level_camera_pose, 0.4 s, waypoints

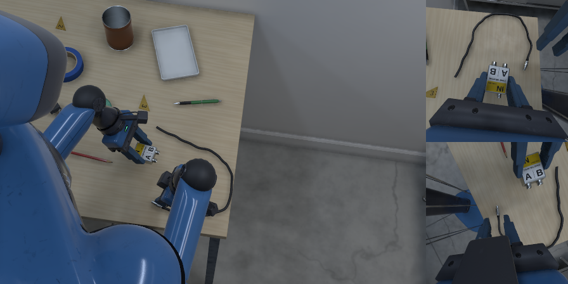R -73 1255 489, -36 92 16, 40 -1 92, 30. L -137 1263 613, 48 87 -14, -28 0 -96, 44. Base. Camera 1359, 3 89 45, 100 -4 0
R482814372464592516540499592030 L466816403548587486472500404044 B500500500

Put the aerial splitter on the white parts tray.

R482814372464592516539500592030 L472817439545589501503500400035
